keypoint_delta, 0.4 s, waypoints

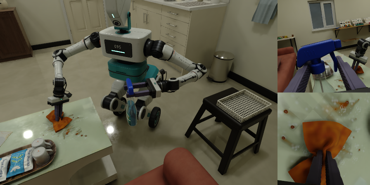R -566 797 806, -18 93 -32, -46 -37 -81, 9. L -70 504 707, -98 0 -22, -22 0 98, 61. Base. Camera 822, -1 59 81, 100 2 0

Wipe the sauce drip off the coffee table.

R456504529487500504492503511 L500499500500500495498499504 B500500500
